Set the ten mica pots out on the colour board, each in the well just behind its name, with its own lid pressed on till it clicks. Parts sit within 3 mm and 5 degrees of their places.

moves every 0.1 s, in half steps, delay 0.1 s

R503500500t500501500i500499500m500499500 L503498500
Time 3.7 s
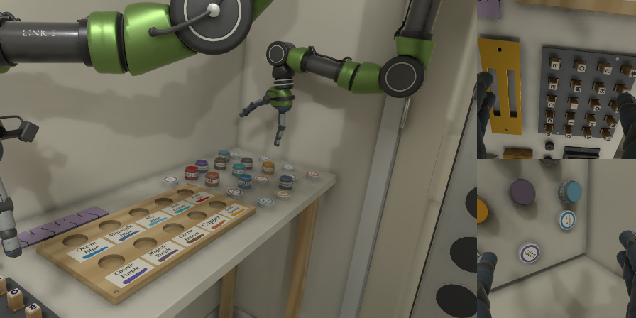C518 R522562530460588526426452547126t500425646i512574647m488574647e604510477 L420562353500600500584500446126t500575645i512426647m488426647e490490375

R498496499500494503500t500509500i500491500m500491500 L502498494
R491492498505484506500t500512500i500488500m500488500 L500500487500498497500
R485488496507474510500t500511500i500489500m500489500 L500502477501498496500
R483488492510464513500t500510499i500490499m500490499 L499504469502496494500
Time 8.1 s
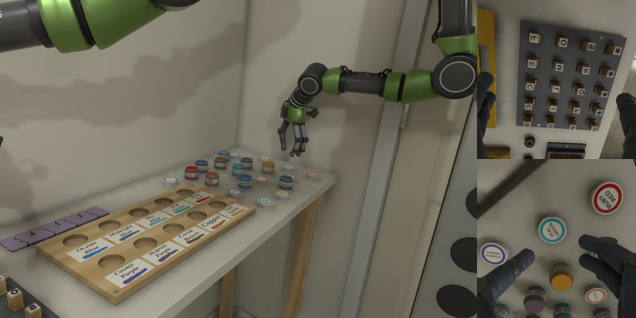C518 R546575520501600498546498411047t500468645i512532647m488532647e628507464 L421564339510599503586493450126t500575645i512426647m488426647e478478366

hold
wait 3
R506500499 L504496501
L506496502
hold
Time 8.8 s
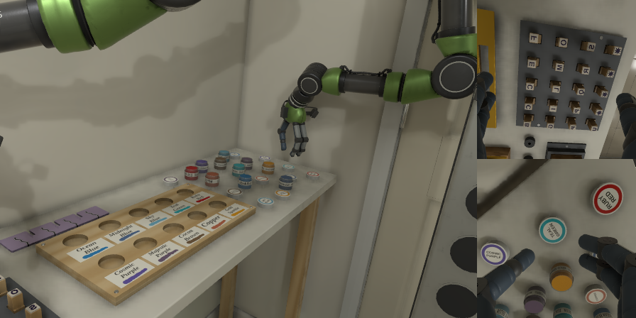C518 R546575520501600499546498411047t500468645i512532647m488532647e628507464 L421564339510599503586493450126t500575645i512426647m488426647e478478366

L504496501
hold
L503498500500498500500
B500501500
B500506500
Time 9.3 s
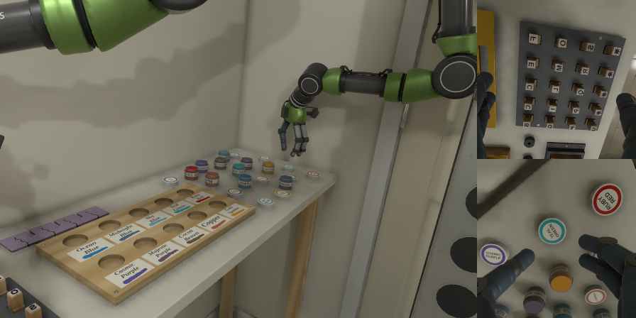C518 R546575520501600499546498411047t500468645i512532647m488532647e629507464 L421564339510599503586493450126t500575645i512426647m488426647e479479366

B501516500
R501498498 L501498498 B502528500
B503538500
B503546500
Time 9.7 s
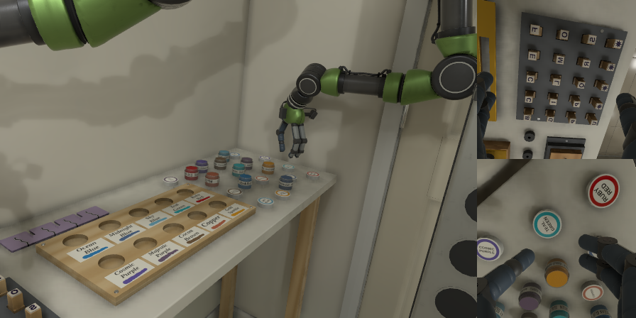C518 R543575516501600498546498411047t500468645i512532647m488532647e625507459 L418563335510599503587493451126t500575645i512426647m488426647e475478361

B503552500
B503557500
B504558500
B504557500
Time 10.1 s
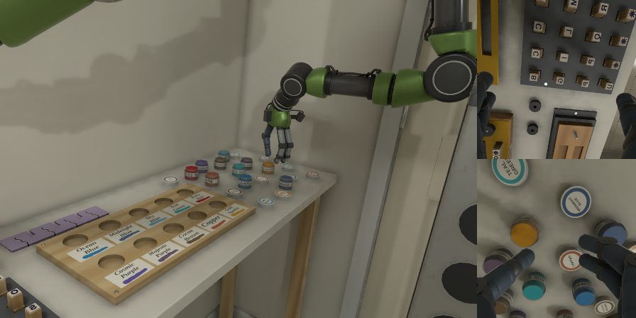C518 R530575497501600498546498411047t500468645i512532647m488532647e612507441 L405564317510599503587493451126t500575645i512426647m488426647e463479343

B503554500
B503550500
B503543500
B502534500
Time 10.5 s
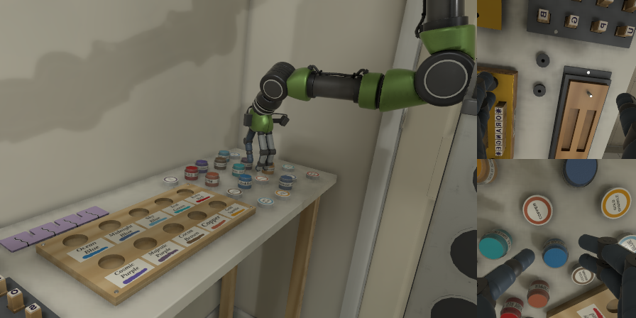C518 R516575478501600499546498411047t500468645i512532647m488532647e599507422 L391564298510599503587493451126t500575645i512426647m488426647e449479325

B501524500
B501513500
hold
hold
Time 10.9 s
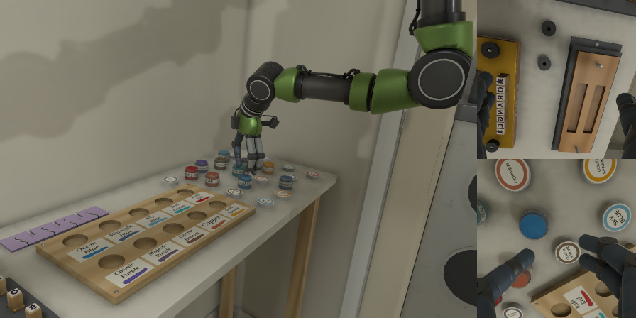C518 R509575469501600499546498411047t500468645i512532647m488532647e592507413 L384564288510599503587493451126t500575645i512426647m488426647e443479316

hold
hold
hold
hold
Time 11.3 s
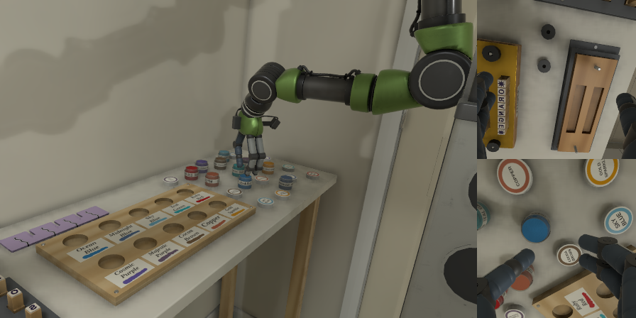C518 R510575470501600498546498411047t500468645i512532647m488532647e592507414 L385563290510599503587493451126t500575645i512426647m488426647e442479316

hold
hold
hold
hold
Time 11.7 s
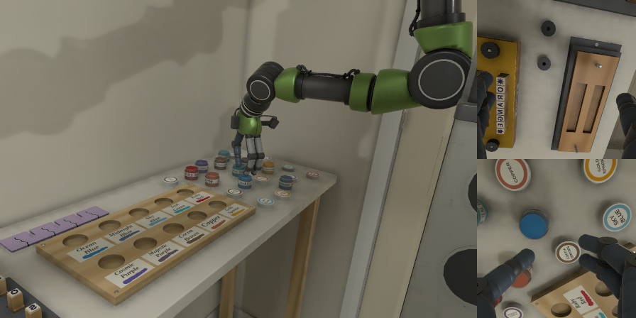C518 R509575469501600499546498411047t500468645i512532647m488532647e592507414 L384564289510599503587493451126t500575645i512426647m488426647e442479316

hold
hold
R489500481
R477500465
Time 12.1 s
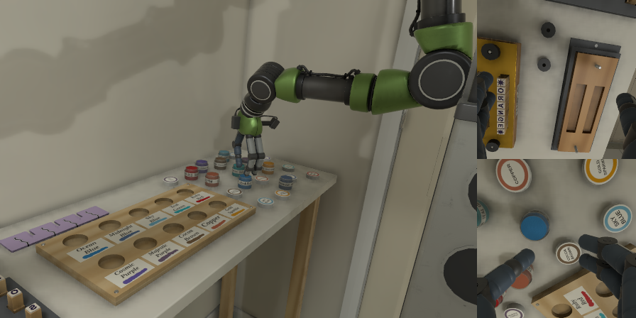C518 R509575470501600498546498411047t500468645i512532647m488532647e592507414 L385564289510599503587493451126t500575645i512426647m488426647e442479316

R473500457
R476500462
R484500475
hold
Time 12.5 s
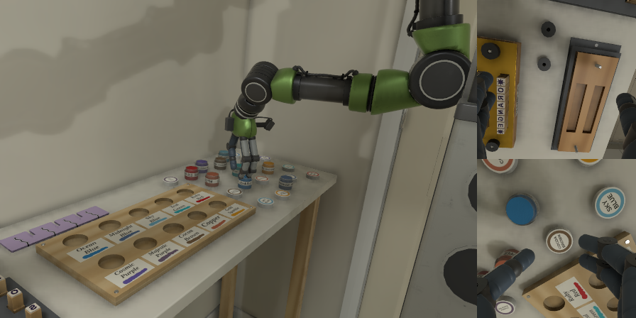C518 R505575464501600499546498411047t500468645i512532647m488532647e592507417 L384564289510599503587493451126t500575645i512426647m488426647e442479316

R500498497
R503498500
hold
R503504500
R503530500
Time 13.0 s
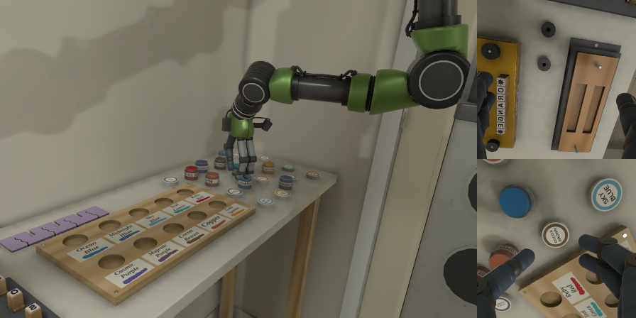C518 R504575462501600499546498411047t500468645i512532647m488532647e592507418 L384564289510599503587493451126t500575645i512426647m488426647e442479316

R503558500
R504572501
R504568501
R503550500
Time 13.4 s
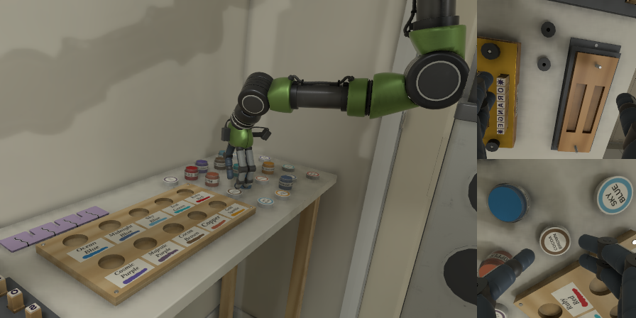C518 R504583462501600499546498411047t500468645i512532647m488532647e591507418 L384564289510599503587493451126t500575645i512426647m488426647e442479316

R502530501
hold
hold
hold
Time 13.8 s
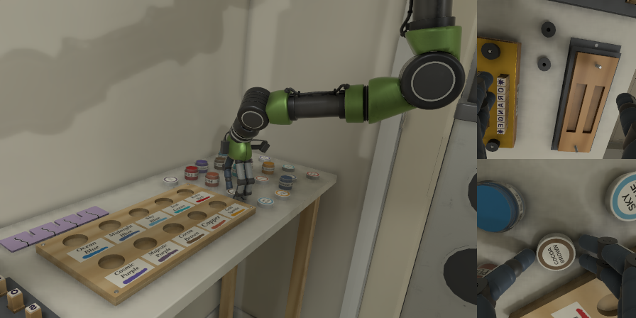C518 R504589462501600499546498411047t500468645i512532647m488532647e589508419 L384564289510599503587493451126t500575645i512426647m488426647e442479316

hold
R503504500t500503500i500496500m500496500
Rt500504500i500495500m500495500
Rt500504500i500495500m500495500
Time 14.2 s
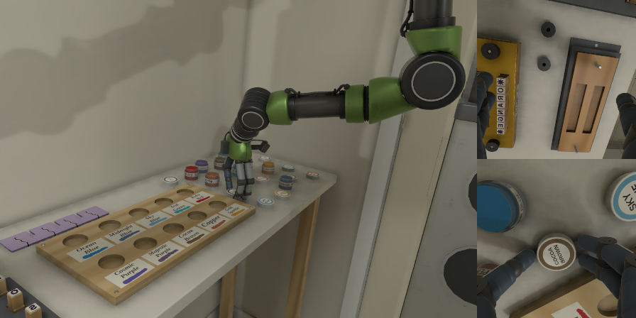C518 R504589462501600499546499411044t500469645i512530647m488530647e589508419 L384564289510599503587493451126t500575645i512426647m488426647e442479316

R504502498t500504500i500495500m500495500
Rt500504500i500495500m500495500
R504500498t500504500i500495500m500495500
R506492499t500499500i500499500m500499500
R504480501t500504499i500498499m500498499
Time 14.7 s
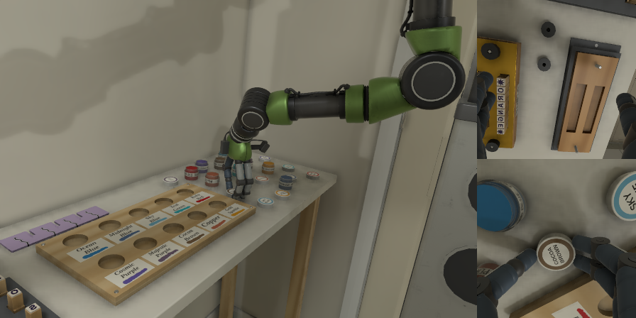C518 R504589462501600499546499411037t500471645i512524647m488524647e589508419 L384564289510599503587493451126t500575645i512426647m488426647e442479316

R501452508499502502500t500508498i500495498m500495498
R497428523500506500500t500512497i500492498m500492498
R490416553500508500500
R484418581500510500500i500492498m500492498
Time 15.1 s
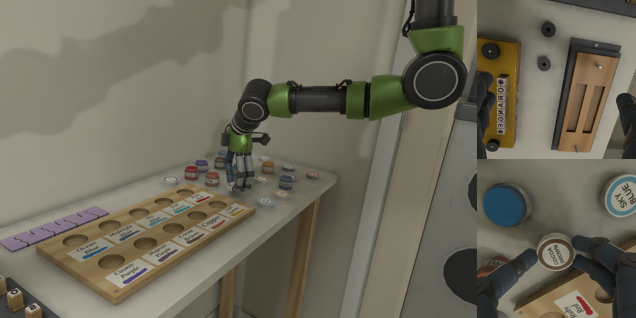C518 R504583463500600499545499411035t500472645i512524646m488524646e590508418 L384564289510599503587493451126t500575645i512426647m488426647e442479316

R479432607500510500500i500491498
R475448622500512500500
R473466631500512500500
R473478633500512500500
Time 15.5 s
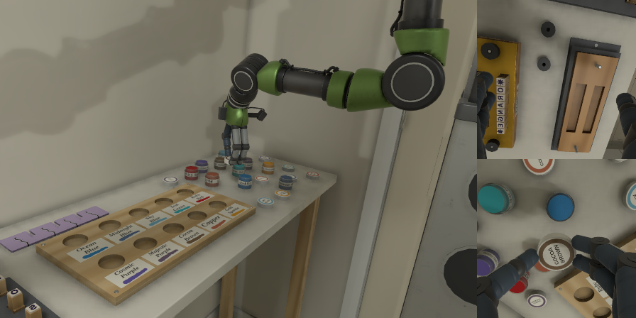C518 R500571479500600498539498408035t500473645i512524646m488524646e581509419 L384564289510599503587493451126t500575645i512426647m488426647e442479316

R473488633500510500500
R474494629500510500500
R478506604502508501500
R487516573502508501500
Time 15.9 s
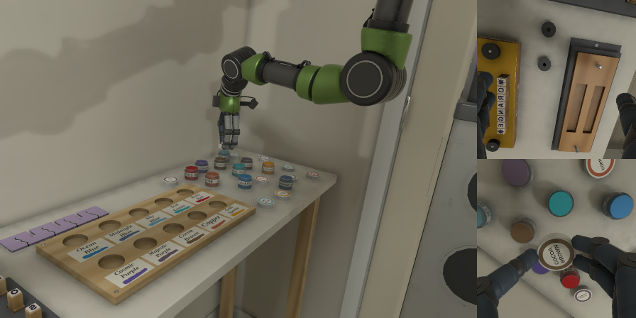C518 R494568502500600497533497406034t500473645i512524647m488524646e565510430 L384564289510599503587493451126t500575645i512426647m488426647e442479316

R495516539
hold
R502502504
hold
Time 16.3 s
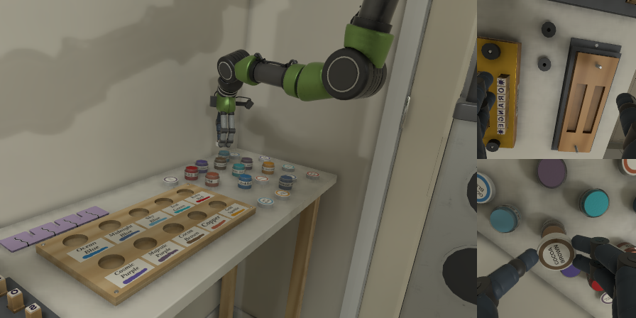C518 R492570511500600498530498405034t500473645i512524647m488524646e560509436 L384564289510599503587493451126t500575645i512426647m488426647e442479316

hold
R499526502
R498550503
R498562503
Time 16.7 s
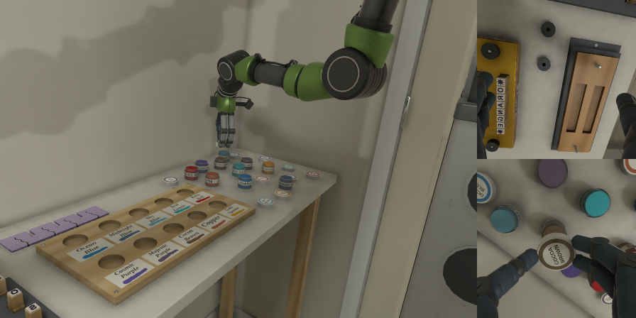C518 R492571512500600498530498405034t500473645i512524647m488524646e560509436 L384564289510599503587493451126t500575645i512426647m488426647e442479316

R500556503
R502544501
R503532500
R503520500
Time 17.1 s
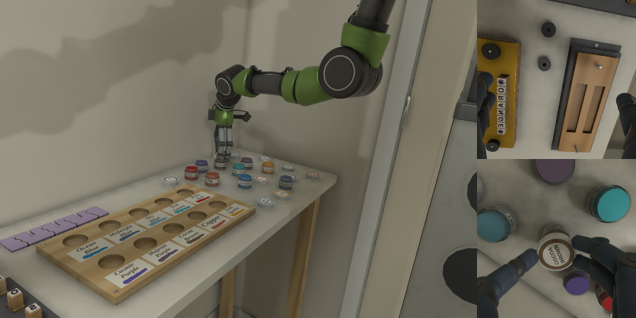C518 R492581512500600498530498405034t500473645i512524647m488524646e558509437 L384564289510599503587493451126t500575645i512426647m488426647e442479316

hold
R503504500
hold
hold
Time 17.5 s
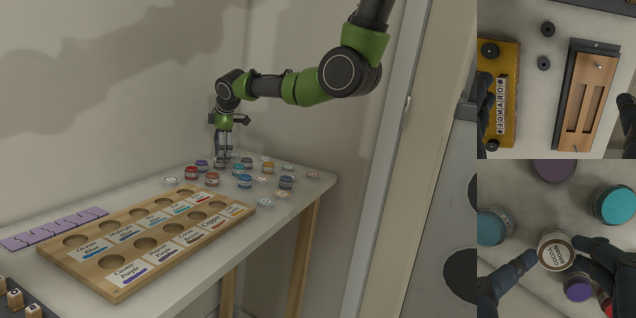C518 R491583512500600498530498405034t500472645i512524646m488524646e558509438 L385564289510599503587493451126t500575645i512426647m488426647e442479316

R503506500t500520493i500483494m500484495
R503510500t500533485i500473489m500473490
R503514500t500540479i500467485m500467485
R503518500
R504522498t500538480i500466485
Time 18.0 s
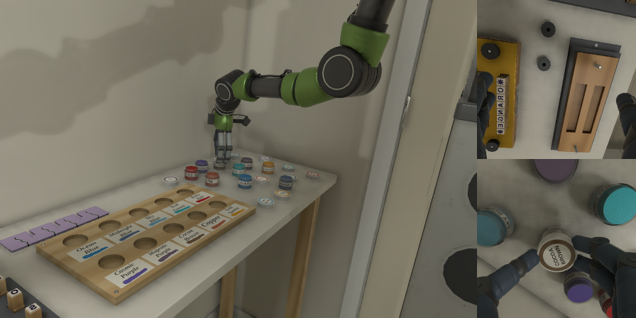C518 R491584512500600498530499405032t500474644i512524646m488523646e558509438 L384564289510599503587493451126t500575645i512426647m488426647e442479316

R504526498
Rt500537481
R506524499t500537480i500467486
hold
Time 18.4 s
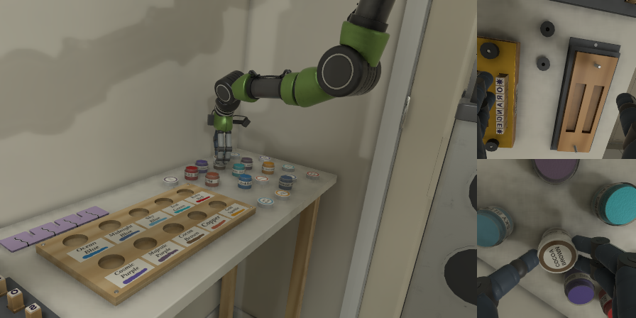C518 R491584512499600499530499405031t500475643i512524646m488523646e557508438 L385564289510599503587493451126t500575645i512426647m488426647e442479316

hold
hold
R507510498t500533484i500470488m500471489
R505496496t500528488i500474490m500475491
R505476494t500526490i500477492m500477492
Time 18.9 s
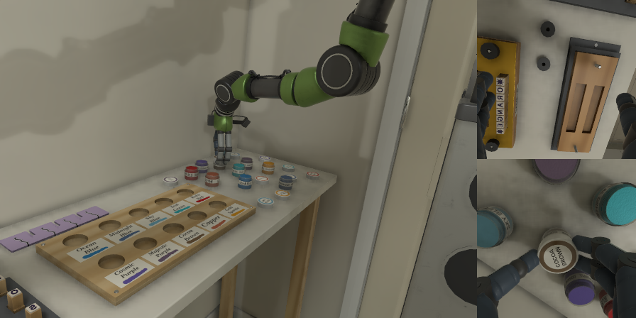C518 R491584512500600498530498405031t500476643i512524646m488524645e557508439 L385564289510599503587493451126t500575645i512426647m488426647e442479316

R501454486t500524492i500479493m500479494
R496434456t500523492i500480493m500480493
R490428421t500522493i500481494m500481494
R485444391t500521493i500482494
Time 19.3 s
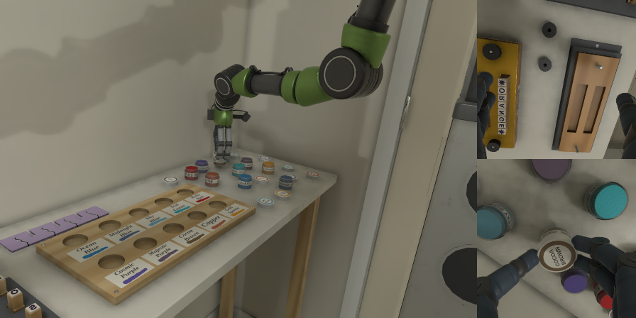C518 R491578510500600498530498405033t500474644i512524646m488524646e559509436 L384564289510599503587493451126t500575645i512426647m488426647e442479316

R481462377m500482494
R478482370i500483495
R477494369498500499500t500520494m500483495
R478500370
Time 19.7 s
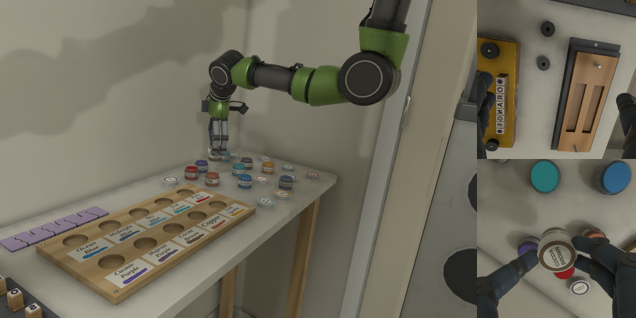C518 R488571490500600499530499405033t500474644i512524646m488524646e566510428 L385564289510599503587493451126t500575645i512426647m488426647e442479316

R478500370
R478500367
R478498367
R478500367
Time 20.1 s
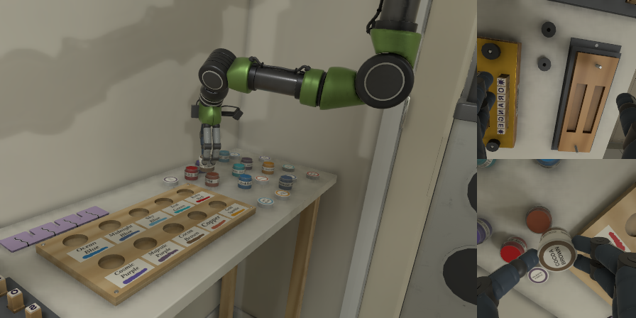C518 R484570467500600499530499405033t500474644i512524646m488524646e571510425 L384564289510599503587493451126t500575645i512426647m488426647e442479316

R478500367
R478500367
R478500367
R478500367
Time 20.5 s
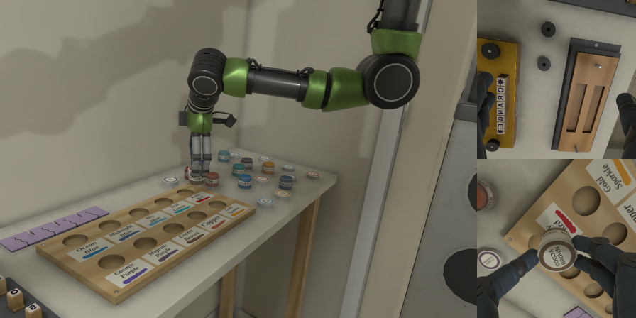C518 R480570444500600499530499405033t500474644i512524646m488524646e571510426 L384564289510599503587493451126t500575645i512426647m488426647e442479316

R477500366i500484495
R475506368498500499500
R478514375
R485528405
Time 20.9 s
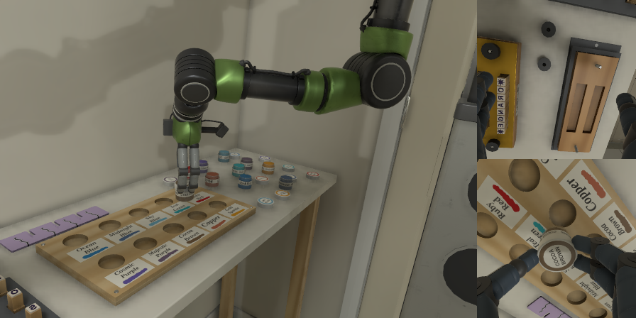C518 R476571424500600499530499405033t500474644i512524646m488524646e565510425 L384564289510599503587493451126t500575645i512426647m488426647e442479316

R492536441
R498530473
hold
hold
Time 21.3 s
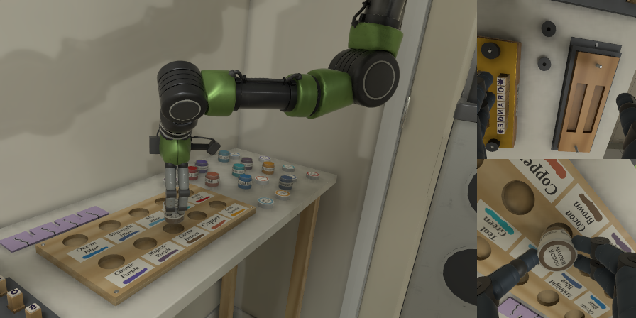C518 R473576408501600499530499405033t500474644i512524646m488524646e559509422 L384564289510599503587493451126t500575645i512426647m488426647e442479316

hold
hold
R504504501496500505500
R504510501494500508500
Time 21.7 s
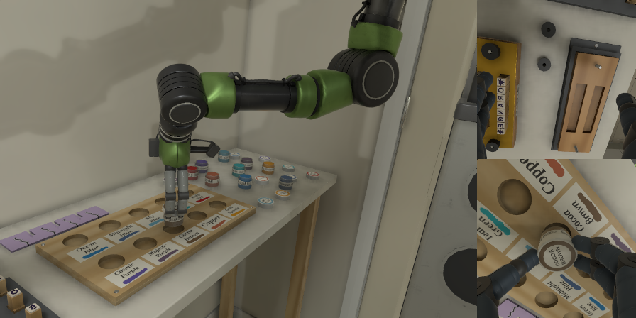C518 R473577408501600498530498405033t500474644i512524646m488524646e559509422 L384564289510599503587493451126t500575645i512426647m488426647e442479316

R506512502491500508500
R505512504492500507500
R505520504
R504526501
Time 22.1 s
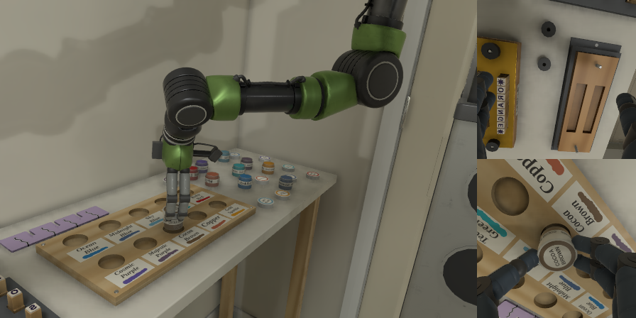C518 R474579408497600494530495405033t500474644i512524646m488524646e561510423 L384564289510599503587493451126t500575645i512426647m488426647e442479316

R503522500
hold
hold
hold
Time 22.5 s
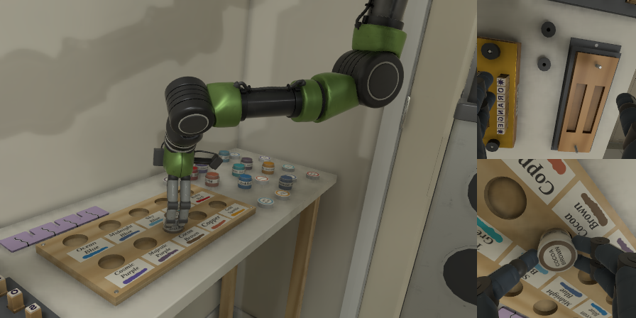C518 R474582408496600493530495405033t500474644i512524646m488524646e561510423 L384564289510599503587493451126t500575645i512426647m488426647e442479316

Rt500510497i500492498m500491498
R503500500t500499500i500499500m500499500
R503498500t500498500i500501500m500501500
R503492500t500498500i500503500m500503500
R503472502t500497500i500504500m500504500
R511450509
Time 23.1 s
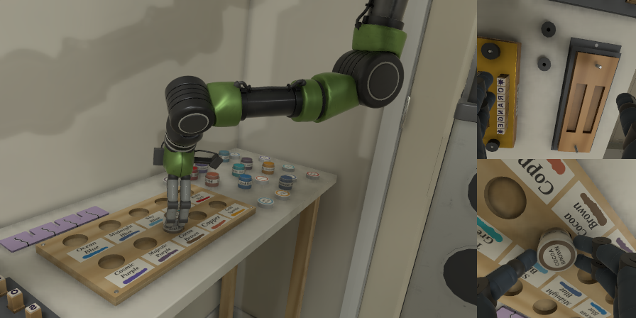C518 R474581408496600493530495405038t500471644i512527647m488526647e562510423 L384564289510599503587493451126t500575645i512426647m488426647e442479316

R536442532i500504500m500504500
R565452557501500498500t500499501
R589470578t500499501
R599486588504500498500t500499501
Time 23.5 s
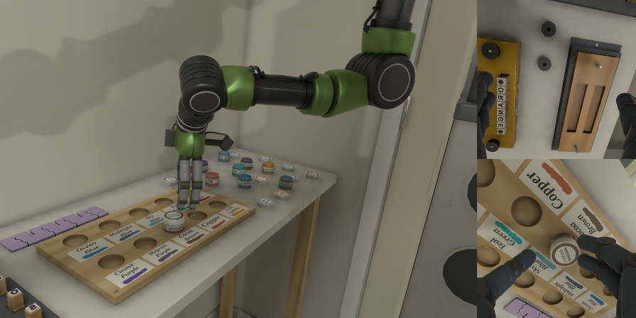C518 R478574412496600494530495405044t500469644i512530647m488530647e568510425 L384564289510599503587493451126t500575645i512426647m488426647e442479316

R602496591m500501500
R602500591t500499500
R602500591502500497500
R602500591
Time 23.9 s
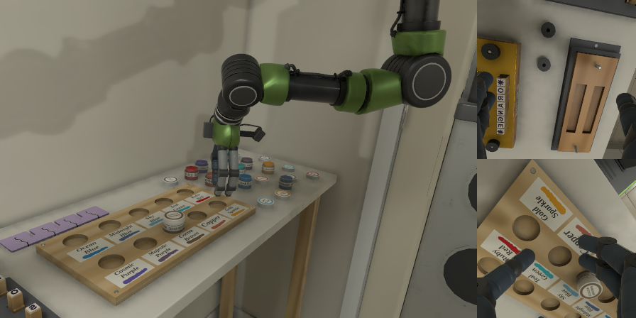C518 R495572428497600495530496405046t500468645i512531647m488531647e587509429 L385564289510599503587493451126t500575645i512426647m488426647e442479316

R602500591504500498500
R602500591
R602498591504500498500
R600498589
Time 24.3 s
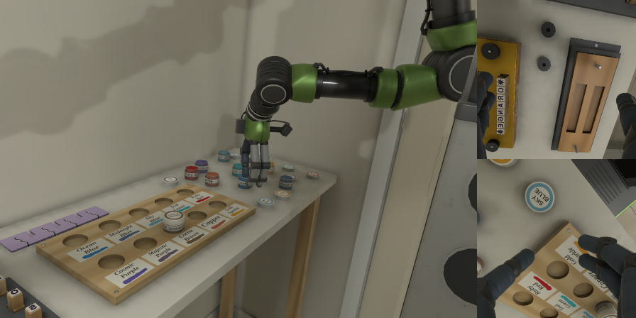C518 R514572446499600496530496405047t500467645i512531647m488531647e604504424 L384564289510599503587493451126t500575645i512426647m488426647e442479316

R600500589504500498500
R598504585504500498500
R581512569
R555520550
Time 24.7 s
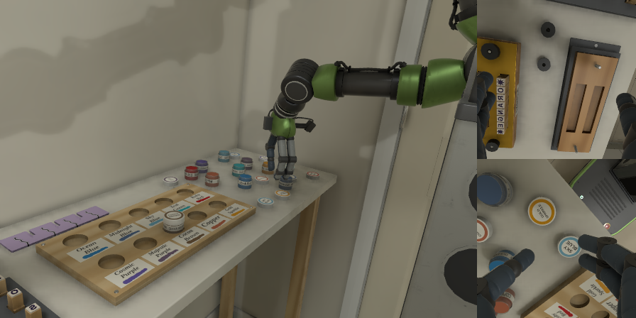C518 R531572461500600497530497405047t500467645i512531647m488531647e610499405 L385564289510599503587493451126t500575645i512426647m488426647e442479316

R531518529503500500500
hold
hold
hold
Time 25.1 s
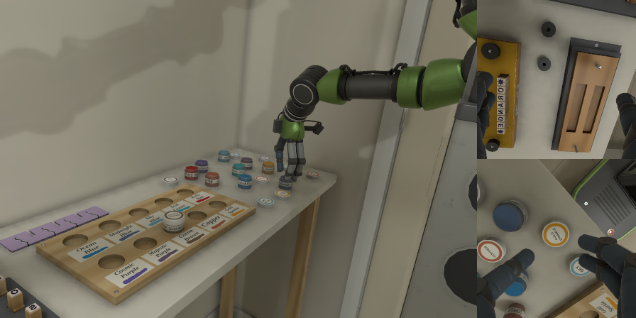C518 R536575466500600498530498405047t500467645i512531647m488531647e605498396 L384564289510599503587493451126t500575645i512426647m488426647e442479316

hold
R501532498
R501562498
R503578500
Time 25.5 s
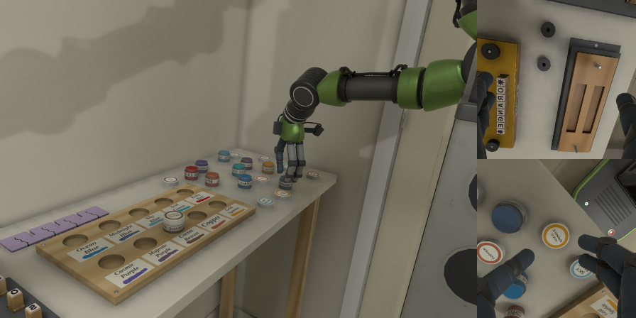C518 R536576465500600498530498405047t500467645i512531647m488531647e605498396 L385564289510599503587493451126t500575645i512426647m488426647e442479316

R503570500
R503550500
R503530500
R503514500
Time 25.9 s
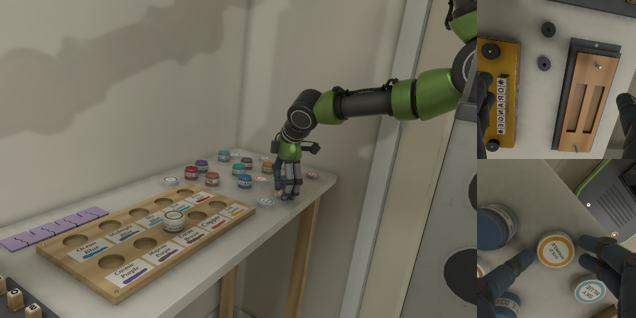C518 R536588465500600498530498405047t500467645i512531647m488531647e603500399 L384564289510599503587493451126t500575645i512426647m488426647e442479316

hold
hold
hold
R503504500t500503501i500496500m500496500
R503506500t500504501i500495500m500495500
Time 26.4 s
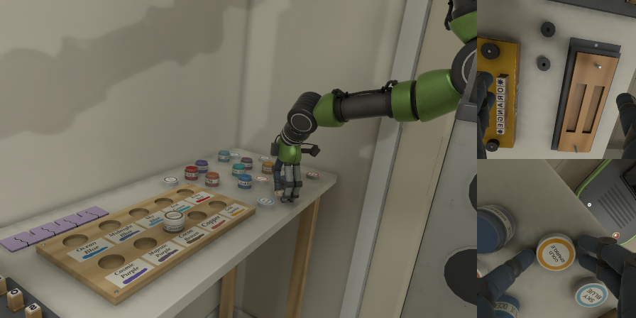C518 R536589465500600499530499405047t500468645i512531647m488531647e603500399 L385564289510599503587493451126t500575645i512426647m488426647e442479316

R503504500
Rt500505500i500495500m500495500
R504504498t500505500i500495500m500495500
R504502498t500505500i500495500m500495500
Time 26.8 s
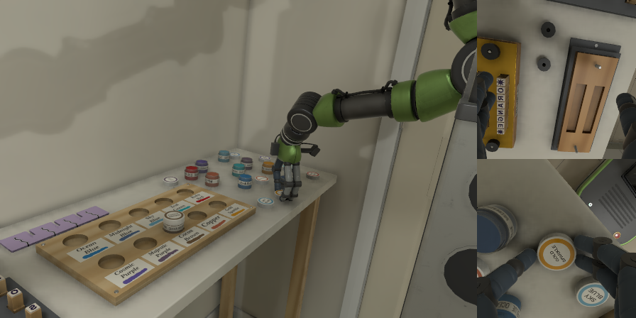C518 R536589466500600499530499405040t500470646i512527647m488527647e603500399 L385564289510599503587493451126t500575645i512426647m488426647e442479316

R505494496t500501500i500499500m500495500
R504484498498502499500t500504499i500498499m500498499
R500464503498512499500t500509497i500495498m500495498
R496442512500524500500t500513496i500492497m500493497
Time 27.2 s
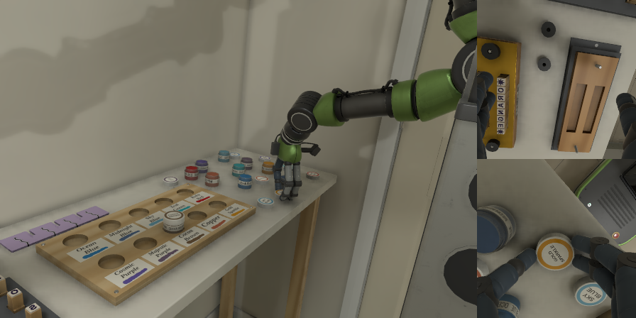C518 R536588465500600499530499405037t500470646i512524647m488524647e603500399 L384564289510599503587493451126t500575645i512426647m488426647e442479316

R488424531500534500500t500511497i500492498m500492498
R479416557500538500500i500491498
R472424587500536500500m500491498
R470440608500528500500
